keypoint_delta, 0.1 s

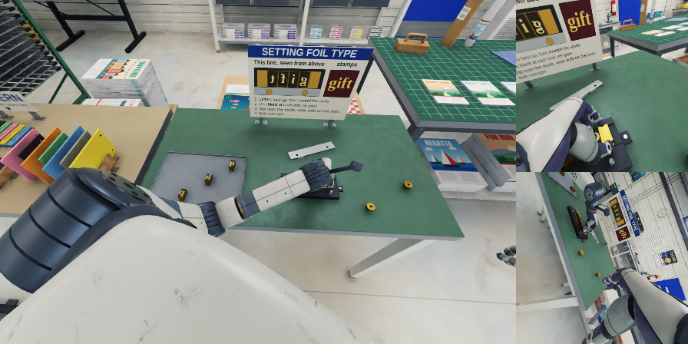R 524 440 57, 34 91 25, -41 -10 91, 96, tips 15 -12 123, 21 106 124, 4 106 125, -13 107 122, -28 104 102. L 258 611 412, 45 89 -3, -5 0 -100, 16, tips 15 -25 124, 15 -68 125, 6 -45 63, -10 -43 56, -22 -41 51. Base. Head 37 54. Camera 649, 0 81 59, 100 0 0

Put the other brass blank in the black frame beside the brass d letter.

R500500500t500500500i500500500 L500501500500499495500499504t500502500i500498500m500500500r500500500l501500500 B500500500 E501499
